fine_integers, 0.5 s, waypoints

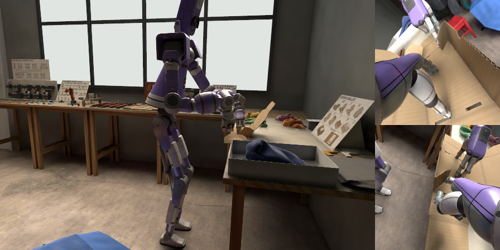R 333 -173 830, -6 -20 -98, 27 94 -21, 0, tips 31 78 95, 25 142 98, 5 40 64, -10 38 58. L 405 41 816, 11 -1 -99, -6 100 -1, 91, tips 14 6 125, 23 -100 125, 6 -100 125, -10 -40 64. Base. Camera 415 -1579 1165, -21 96 -20, 98 22 2
33289,-17295,82962,-4303,-30639,3239,0,3147,7823,9530,2473,14226,9823,516,3993,6364,-977,3759,5848,40475,4050,81577,-924,30264,-143,9094,1416,598,12468,2286,-9995,12524,600,-9997,12491,-998,-4047,6419,0,0,0

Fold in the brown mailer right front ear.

33161,-25482,81690,-7068,-30425,1253,0,3169,7803,9517,2955,14486,9500,517,3993,6425,-981,3814,5881,40323,4302,80748,-928,30310,66,8976,1525,448,12469,2359,-9815,12599,605,-9948,12513,-997,-4046,6409,-2,1,1
